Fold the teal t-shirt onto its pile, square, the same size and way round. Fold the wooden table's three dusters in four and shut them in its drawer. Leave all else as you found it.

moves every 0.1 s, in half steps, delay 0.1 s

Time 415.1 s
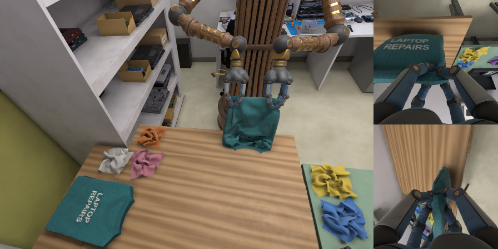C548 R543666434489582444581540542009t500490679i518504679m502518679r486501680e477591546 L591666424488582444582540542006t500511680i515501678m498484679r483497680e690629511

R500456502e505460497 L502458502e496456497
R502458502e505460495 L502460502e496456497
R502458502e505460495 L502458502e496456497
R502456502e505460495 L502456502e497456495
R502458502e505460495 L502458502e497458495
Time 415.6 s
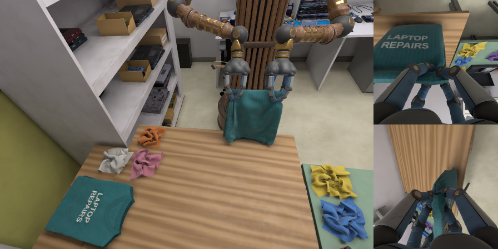C548 R542654434489582444581540542009t500490679i518504679m502518679r486501680e477579546 L591654424488582444582540542006t500511680i515501678m498484679r483497680e690618512

R502462502e505462495 L504462503e496460497
R500462502e505464497 L504462503e496460497
R501466504e507466497 L502466502e496460497
R501474504e507472497 L502474502e496466499
R502486502 Le496480499
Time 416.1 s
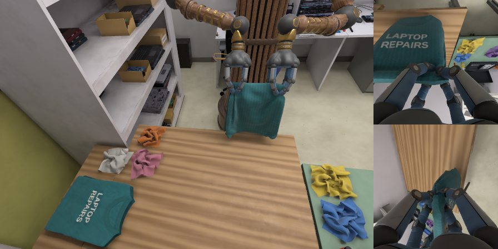C548 R543645434489582444581540543009t500490679i518504679m502518679r486501680e477569546 L591645424488582444582540542006t500511680i515501678m498484679r483497680e690607512

hold
hold
hold
hold
hold
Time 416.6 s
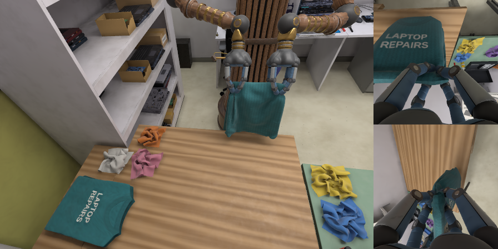C548 R543644434489582444581540543009t500490679i518504679m502518679r486501680e478567546 L591644424488582444582540542006t500511680i515501678m498484679r483497680e690605512

hold
hold
hold
hold
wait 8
R502498502502500500500 L502496502502500500500
